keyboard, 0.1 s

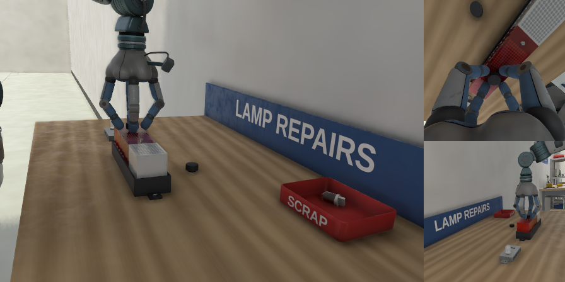R -171 180 785, 0 100 0, -96 0 -27, 35, tips 0 -27 158, 27 0 158, 0 27 158, -27 0 157. Base. Camera 1130, 1 27 96, 100 -5 0

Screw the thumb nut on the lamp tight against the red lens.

> x7 thumb 0 7 1 index -6 0 0 middle 0 -6 0 ring 5 0 0
